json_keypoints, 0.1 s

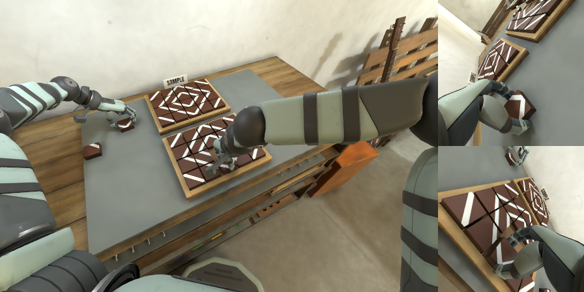R 432 46 61, -3 -19 -98, 78 61 -14, 45, tips 12 9 104, 20 67 105, 5 67 105, -8 36 47. L 555 454 34, 0 1 -100, -65 76 1, 53, tips 13 -6 105, 19 -72 106, 5 -71 106, -9 -34 56. Base. Camera 129 16 522, 61 10 -79, 17 -99 0
{"right": {"points": [436.1, 68.4, 178.5, 406.9, 26.0, 65.3, 457.9, 65.4, 56.1], "thumb": [12.4, 9.2, 104.4], "index": [19.8, 66.9, 105.0], "middle": [5.1, 66.9, 105.5], "ring": [-8.2, 35.9, 47.2]}, "left": {"points": [555.2, 453.4, 153.8, 531.4, 482.2, 34.0, 579.2, 426.5, 33.6], "thumb": [12.7, -5.8, 104.7], "index": [19.4, -72.0, 105.5], "middle": [5.4, -71.4, 105.5], "ring": [-8.5, -33.6, 55.5]}, "base": [0.0, 0.0, 0.000]}

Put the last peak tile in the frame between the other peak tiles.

{"right": {"points": [435.8, 70.9, 174.9, 412.5, 33.2, 60.6, 451.7, 63.5, 53.6], "thumb": [13.0, 26.1, 102.4], "index": [19.1, 58.5, 104.0], "middle": [5.5, 58.4, 103.1], "ring": [-8.2, 36.0, 47.2]}, "left": {"points": [555.1, 453.7, 154.3, 533.8, 479.7, 34.5, 576.7, 429.9, 34.1], "thumb": [12.7, -9.8, 104.7], "index": [19.4, -68.0, 105.5], "middle": [5.4, -66.4, 105.5], "ring": [-8.6, -33.6, 54.9]}, "base": [0.0, -0.1, 0.000]}
